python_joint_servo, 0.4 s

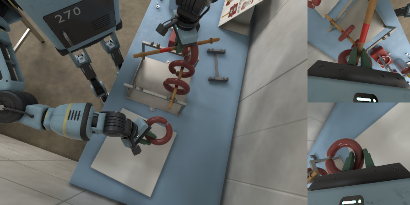R joints 80 20 -82 74 -118 47 49, 613 -21 115, 44 42 -79, 23 -91 -35, 28. L joints 118 50 -94 114 103 -93 -44, 408 225 323, -1 0 -100, -95 30 1, 13. Torso joints 500. Base. Camera 675 -81 851, -25 21 -95, 54 84 4
right.servo_j([1.388, 0.349, -1.440, 1.293, -2.059, 0.823, 0.850])
right.gripper.move(0.028)
left.servo_j([2.061, 0.871, -1.642, 1.985, 1.803, -1.631, -0.760])
left.gripper.move(0.013)
torso.move(0.500)
base.move(0.000, 0.000, 0.000)

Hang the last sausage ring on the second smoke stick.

right.servo_j([1.379, 0.365, -1.322, 1.286, -1.749, 0.900, 0.783])
right.gripper.move(0.020)
left.servo_j([2.068, 0.868, -1.648, 1.986, 1.804, -1.631, -0.409])
left.gripper.move(0.000)
